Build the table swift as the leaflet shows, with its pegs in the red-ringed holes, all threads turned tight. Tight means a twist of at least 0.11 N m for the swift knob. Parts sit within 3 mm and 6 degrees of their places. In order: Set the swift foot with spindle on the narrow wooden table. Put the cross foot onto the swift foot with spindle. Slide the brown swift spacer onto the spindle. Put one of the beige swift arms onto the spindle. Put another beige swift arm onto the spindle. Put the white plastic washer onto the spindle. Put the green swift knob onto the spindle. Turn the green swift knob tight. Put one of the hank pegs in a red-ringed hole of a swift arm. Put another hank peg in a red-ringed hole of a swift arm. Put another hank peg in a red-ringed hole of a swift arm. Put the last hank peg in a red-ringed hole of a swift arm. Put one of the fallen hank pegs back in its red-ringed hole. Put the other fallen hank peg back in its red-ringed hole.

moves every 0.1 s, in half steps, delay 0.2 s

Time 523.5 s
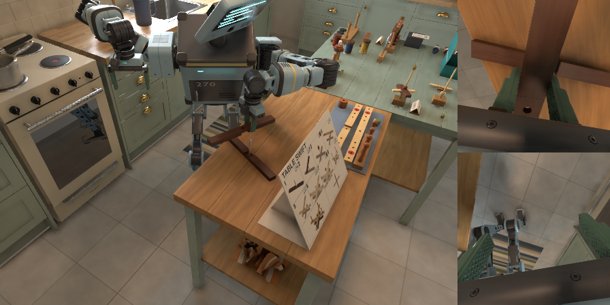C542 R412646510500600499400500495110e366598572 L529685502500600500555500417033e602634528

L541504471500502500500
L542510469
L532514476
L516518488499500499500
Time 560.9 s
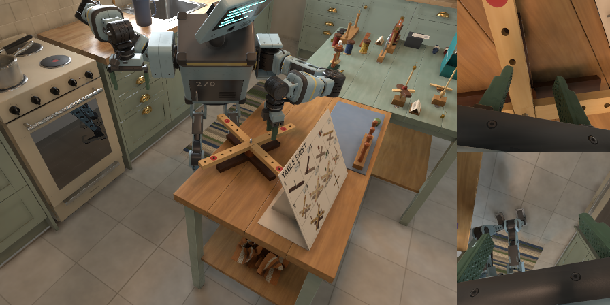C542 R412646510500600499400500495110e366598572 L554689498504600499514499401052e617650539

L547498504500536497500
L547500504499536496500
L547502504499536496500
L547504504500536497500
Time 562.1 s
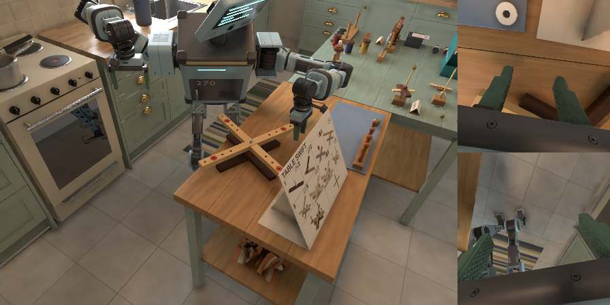C542 R412646510500600499400500495110e365597572 L584693499508599492435499424052e631651562

L542522502497536497500
L542522502497536497500
L541522503497538497500
L540522502497538497500
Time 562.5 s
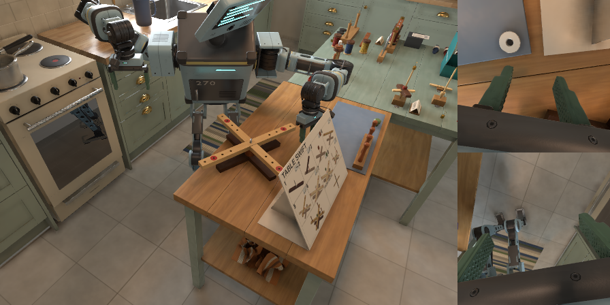C542 R412646510500600499400500495110e365597572 L593698500507599488417499444052e634652570

L538520503499534499500
L532516503499528499500
L523512501499520499500
L511506501
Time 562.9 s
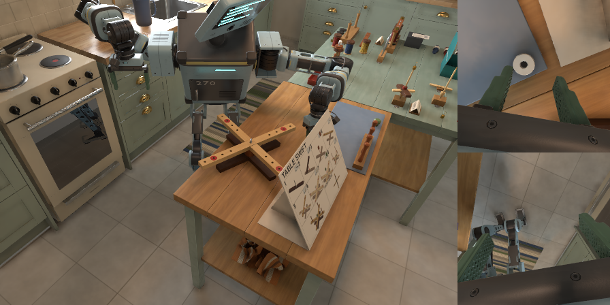C542 R412646510500600499400500495110e365597572 L602702501504599486405500468052e636652577

hold
L500500500500500500500
hold
L499504499
L499520499
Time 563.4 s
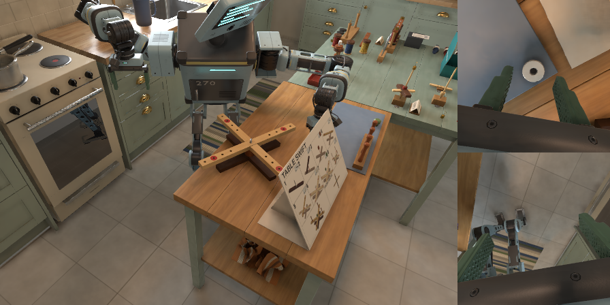C542 R412646510500600499400500495110e365597572 L604704501504599485403500474052e636652578

L499536499
L499542499
L499538499
L500522500
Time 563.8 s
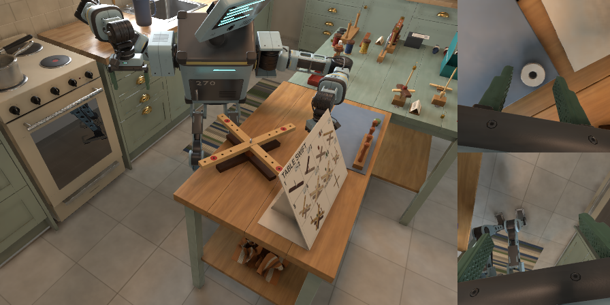C542 R412646510500600499400500495110e365597572 L604710500504599485403500474052e636653578

hold
hold
L500500500500500500460
L500500500500500500460
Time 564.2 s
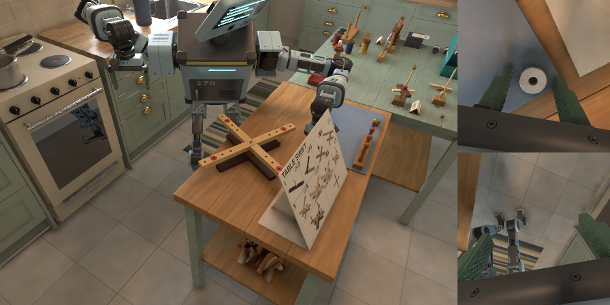C542 R412646510500600499400500495110e365597572 L604713500504599485403500474052e636654578

L500500500500500500460
L500500500500500500467
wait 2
L497476500
L493450501500498500500
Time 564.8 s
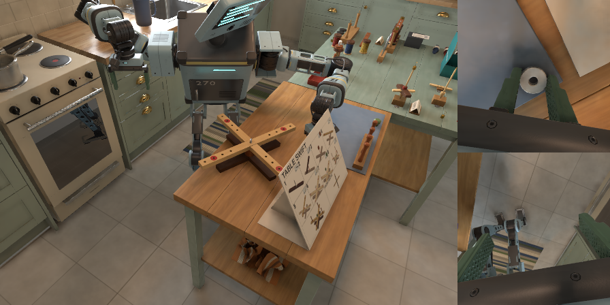C542 R412646510500600499400500495110e365597572 L604713500504599485403500474032e636654578

L470436509500492500500
L443434514500486500500
L428434516500484500500
L424438515500482500500
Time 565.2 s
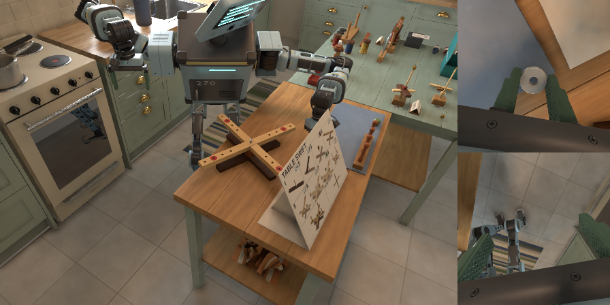C542 R412646510500600499400500495110e365597572 L601704501504599485404500472032e636653577

L419448506500482500500e480490437
L411460497501482501500e471490424
L407472487501482501500e462494413
L405484479501482501500e451494407
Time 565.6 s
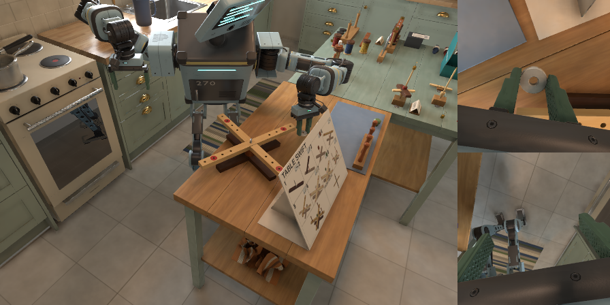C542 R412646510500600499400500495110e365597572 L582690504507599485409500458032e631651562

L405494476500482500500
L404492474499482501500
L405494473499484501500e437476422
L409494475500484500500e434456430
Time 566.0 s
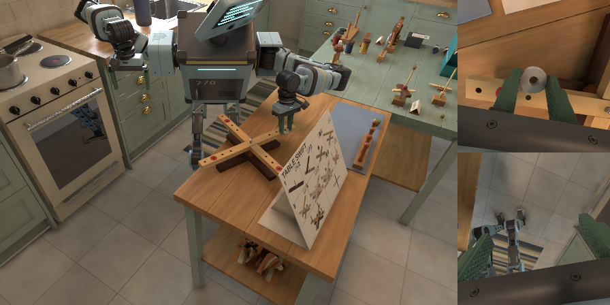C542 R412646510500600499400500495110e365596572 L561686499509599487416500446032e619650542

L426494481500486500500e444464448
L447496486499492501500e458478465
L475498493500496503500
L493498498
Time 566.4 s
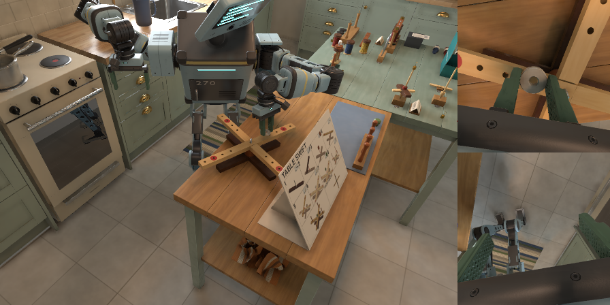C542 R412646510500600499400500495110e365597572 L543685495511599488422501437032e607643530

hold
hold
L476502492
L454506485
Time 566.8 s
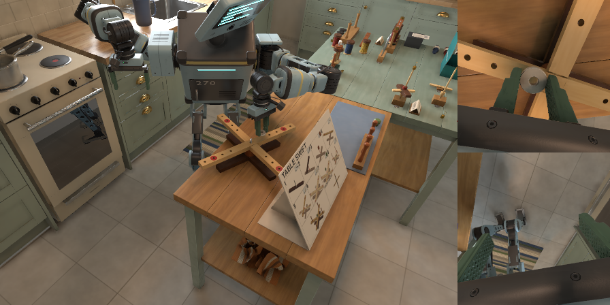C542 R412646510500600499400500495110e365597572 L541685494510599488423500436032e606642530

L450512484
L461516487
L479520495
L493524498
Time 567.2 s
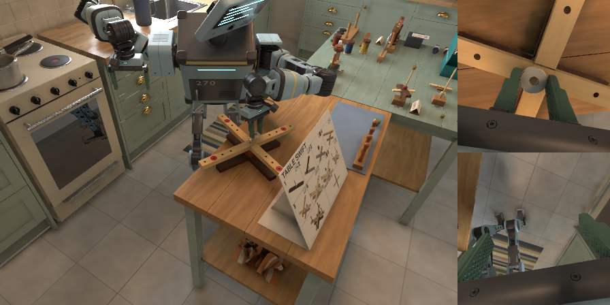C542 R412646510500600499400500495110e365597572 L532686491510599488423500436032e598643524

L500524500
L500524500
L500522500
L500520500
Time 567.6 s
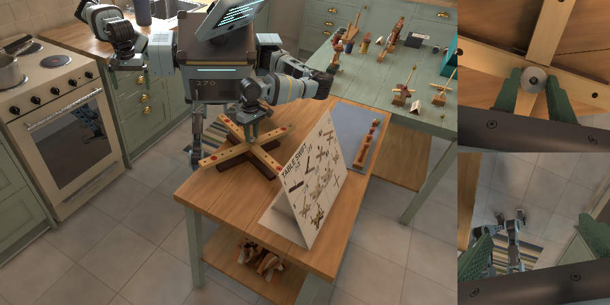C542 R412646510500600499400500495110e365597572 L531691491510599488423500436032e598646524

L500512500
hold
hold
L500500500
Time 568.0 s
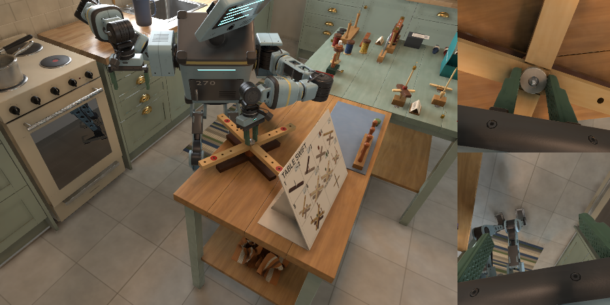C542 R412646510500600499400500495110e365597572 L531694491510599488423500436032e598647524

hold
hold
hold
L500500500500500500516
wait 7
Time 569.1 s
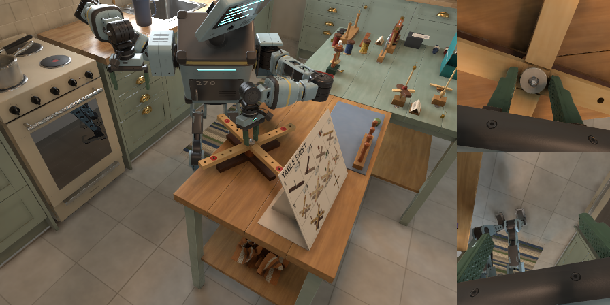C542 R412646510500600499400500495110e365597572 L531694491510599488423500436048e598647524

L501490499500500500504
L503466500
L517446506500494500500
L547436519500482500500e537448529
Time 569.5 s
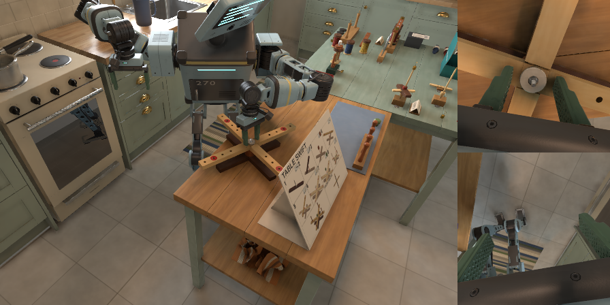C542 R412646510500600499400500495110e365597572 L531691491510599488423500436052e598646524

L574438530501472501500e557448545
L589454535503468503500e571474560
L597476539503466503500e576496569
L600496539501468501500e573504574
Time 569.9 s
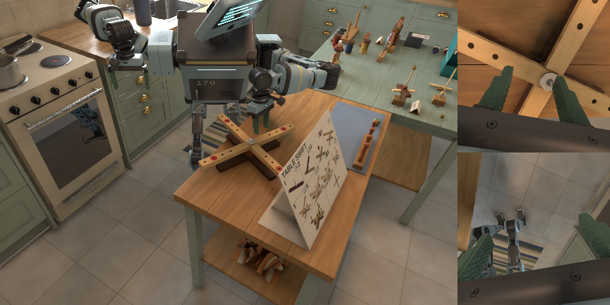C542 R412646510500600499400500495110e365597572 L545679496511599490436499423052e609637533

L600510539500468503500
L600516539500468503500
L601518540500470503500
L600516539501470501500
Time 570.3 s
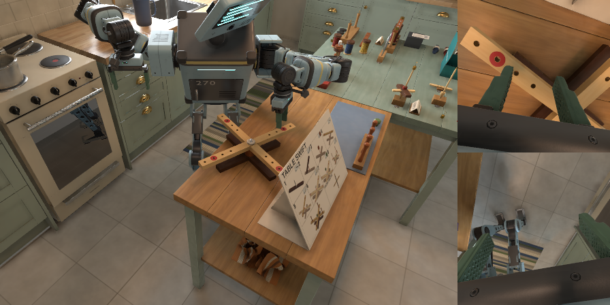C542 R412646510500600499400500495110e365597572 L567680505510599493457498410052e625640551

L600516539501468501500
L600516539500468503500
L600518539500468503500
L600518539500470503500
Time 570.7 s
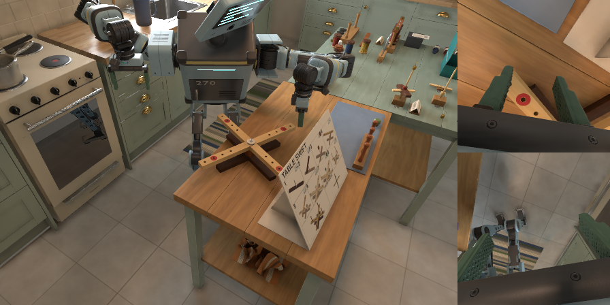C542 R412646510500600499400500495110e365597572 L586683512509599495476497403052e633644567

L600516539500470503500
L601516540500468503500
L601516540501468501500
L600516539501470501500
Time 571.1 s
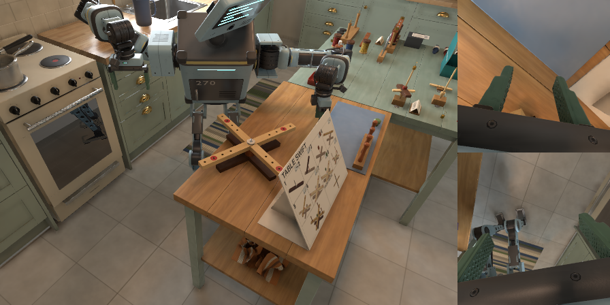C542 R412646510500600499400500495110e365597572 L611687522507600497503497400052e638647593

L600516539499470501500e497506565
L600516539499468501500e495510554
L600516539500468503500
L600516539500470503500
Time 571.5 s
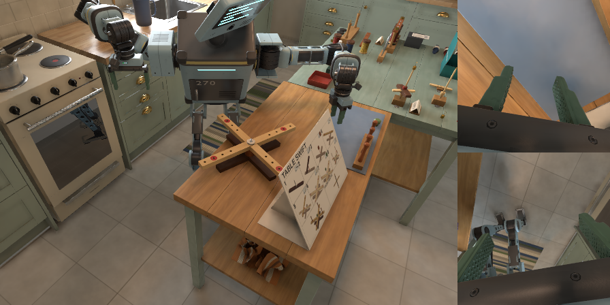C542 R412646510500600499400500495110e365597572 L631690530506600498524497403052e637648605

L600516539501470501500
L600516539501468501500
L600518539499468501500e498504513
L600516539499468501500e498506507
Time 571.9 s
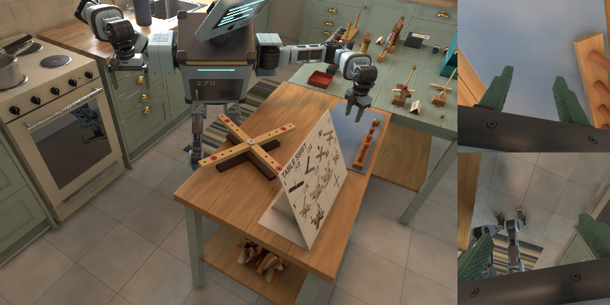C542 R412646510500600499400500495110e365597572 L655694539503600500549499413052e636648614

L600516539500470503500e500504497
L599516537501470501500
L590514534500472500500
L572512526500478500500
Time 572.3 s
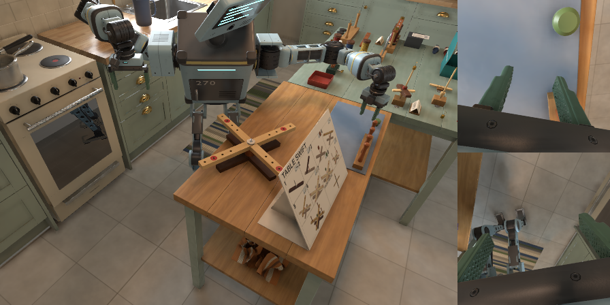C542 R412646510500600499400500495110e365597572 L677698547501600500568500427052e636649613

L550508519500484500500
L522504507
L506500500
hold
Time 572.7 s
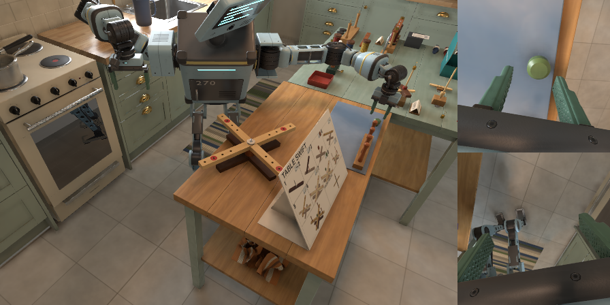C542 R412646510500600499400500495110e365597572 L689700552500600500577500436052e637648609

hold
L503514497
L506528495
L504534496
L503534497
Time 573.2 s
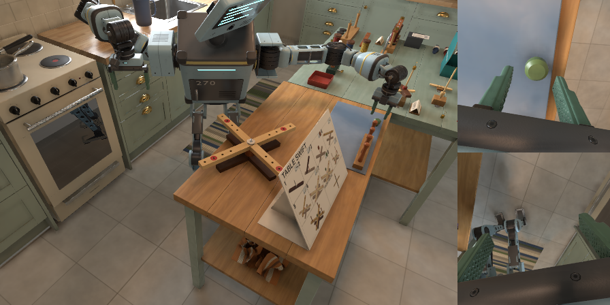C542 R412646510500600499400500495110e365597572 L689702551500600500576500436052e637648608

L501532499
L500528500
L499516501
hold
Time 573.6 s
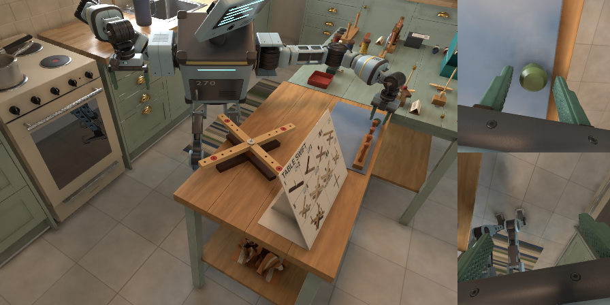C542 R412646510500600499400500495110e365597572 L690709551500600500576500435052e637649607

L500500500
L500500500500500500477
hold
hold
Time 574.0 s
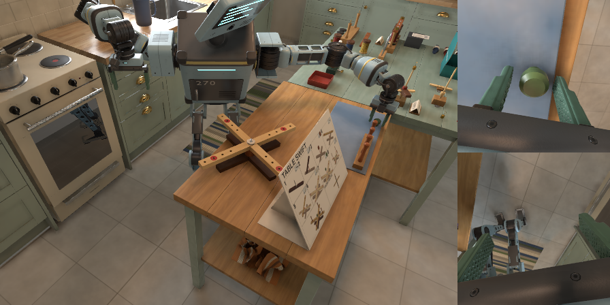C542 R412646510500600499400500495110e365597572 L690711551500600500576500436045e637649607

L500500500
hold
L500500500500500500496
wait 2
L496476498500498500500
L485454495500494500500e498504515
L450458489500484500500
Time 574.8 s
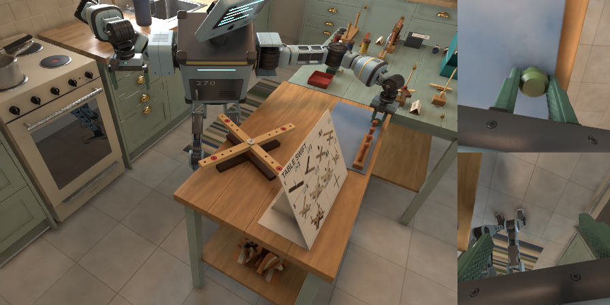C542 R412646510500600499400500495110e365597572 L690710551500600500577500436033e637649608

L417472483499474501500
L402480481499468501500
L398482480499466501500e493502531
L396482478500466500500e495508521
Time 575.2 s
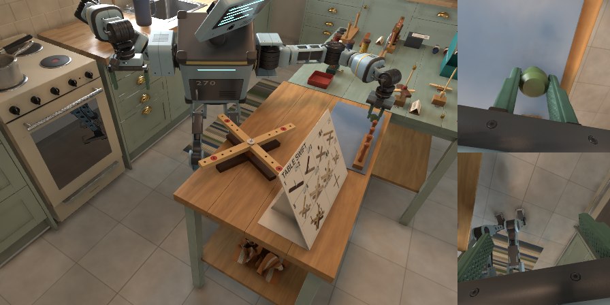C542 R412646510500600499400500495110e365597572 L677702548501600500585499447033e636649615

L396482478500466503500
L398482480500466503500
L398482480500468503500
L396482478499468501500
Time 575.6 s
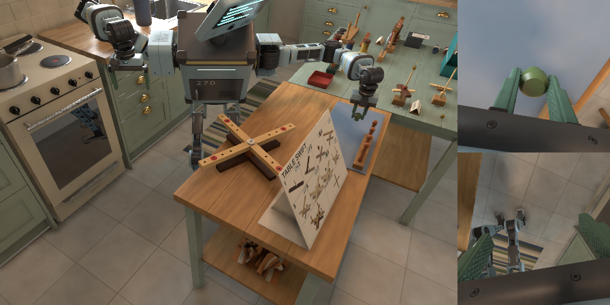C542 R412646510500600499400500495110e365597572 L655698544501600500596499470033e635649619

L396484478499466501500e505504482
L398484477500466503500
L398484474500468503500
L398486474500466500500
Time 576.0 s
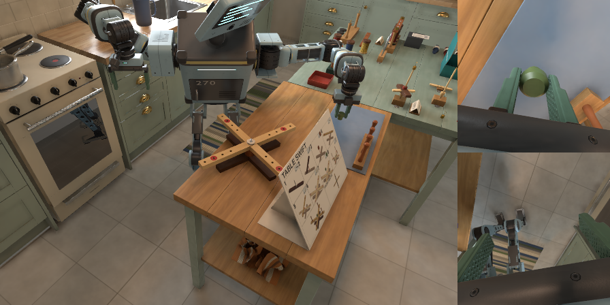C542 R412646510500600499400500495110e365597572 L632694540501600499600499495033e635649616

L399486473500466500500
L399486470500466503500
L401486468500466503500
L401488468499466501500
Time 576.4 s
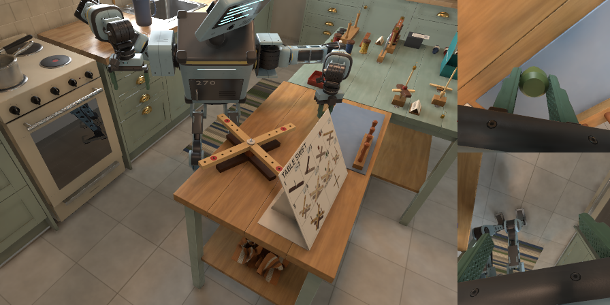C542 R412646510500600499400500495110e365597572 L610691534501600500598499520033e638648603

L400490467499466501500
L401490466500466503500
Re500502500 L403490464501466501500e482488392
L401490463500466500500e474482388
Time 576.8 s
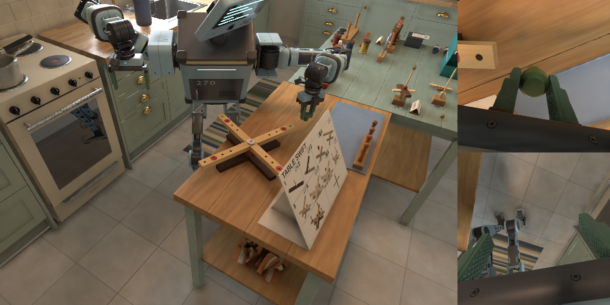C542 R412646510500600499400500495110e365597572 L588688527500600500590500544033e637647582

L403490461499466501500
L403492461499468501500
L403494461500468500500
L403494461501466501500
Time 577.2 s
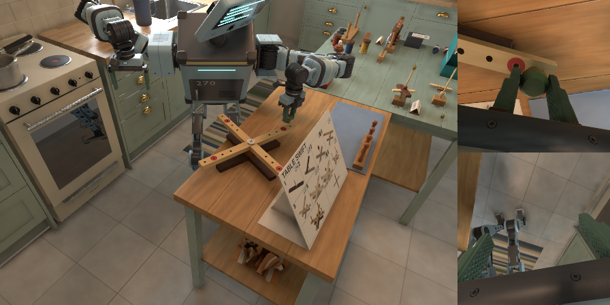C542 R412646510500600499400500495110e365597572 L567686519500600500576500565033e629643558

L403492461500466503500e432480410
L404492463499466501500
L408492465499468501500
L425494468499474501500
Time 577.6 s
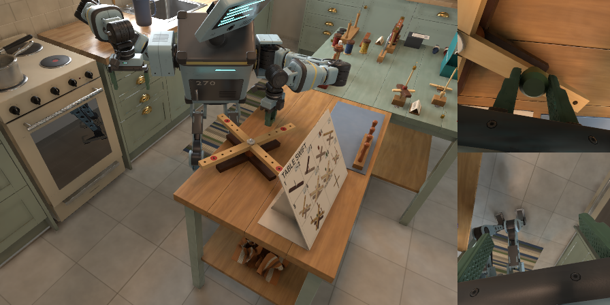C542 R412646510500600499400500495110e365596572 L546684510500600500558500582033e614640537

L446494476499482501500
L471498489500490500500
hold
hold
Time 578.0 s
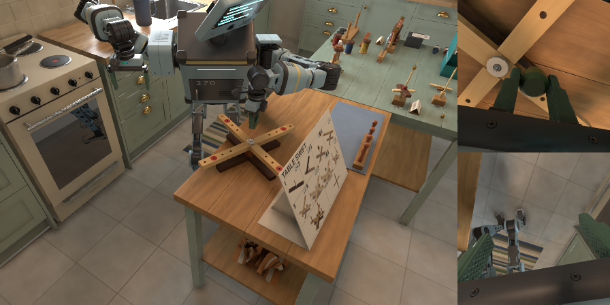C542 R412646510500600499400500495110e365597572 L531683505500600500543500590033e603638528

hold
Re501510501 L501500472
L503500446
L500502441
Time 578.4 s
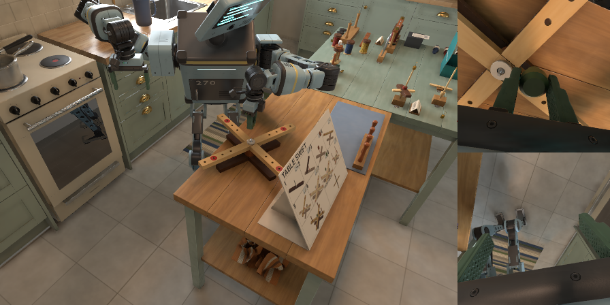C542 R412646510500600499400500495110e365597572 L531683505500600500542500591033e603638528

L501504448
L501514469
L501518489
L500522497
